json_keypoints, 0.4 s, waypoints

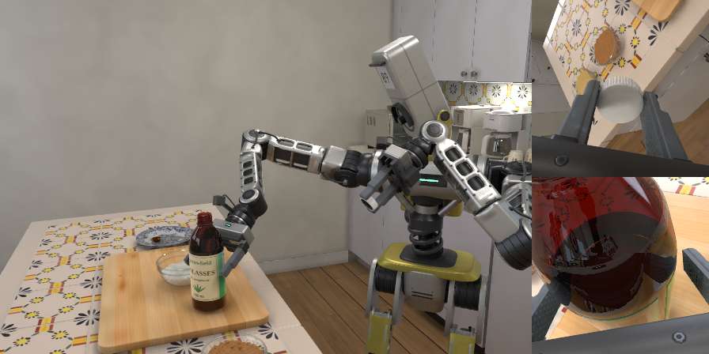R 536 -410 125, 85 -14 -51, -17 -99 -1, 110. L 399 -64 285, 61 -50 -61, -62 18 -76, 38. Camera 1367 199 568, -86 -46 -22, -47 88 -2
{"right": {"points": [434.4, -393.2, 186.9, 547.0, -346.4, 125.7, 524.8, -474.3, 124.7]}, "left": {"points": [325.3, -4.4, 358.3, 380.8, -58.6, 262.2, 416.8, -69.4, 306.8]}}

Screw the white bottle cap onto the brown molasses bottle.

{"right": {"points": [435.2, -393.6, 187.2, 544.4, -366.6, 125.8, 529.0, -455.1, 125.2]}, "left": {"points": [325.2, -4.6, 358.3, 383.7, -59.8, 266.0, 413.6, -68.8, 303.0]}}
